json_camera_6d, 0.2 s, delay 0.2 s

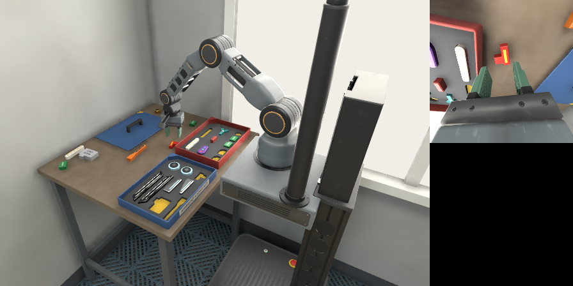R -191 -45 1368, -1 84 55, -99 -9 12, 42. Base. Camera 1606, 1 -84 -55
{"arm": {"position": [-0.191, -0.045, 1.368], "rotation": [-0.150, 0.539, -0.829, -0.989, -0.091, 0.119], "gripper": 0.042}, "base": [0.000, 0.000, 0.000]}

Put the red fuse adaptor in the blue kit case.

{"arm": {"position": [-0.192, -0.036, 1.375], "rotation": [-0.159, 0.539, -0.827, -0.987, -0.105, 0.122], "gripper": 0.042}, "base": [0.000, 0.000, 0.000]}
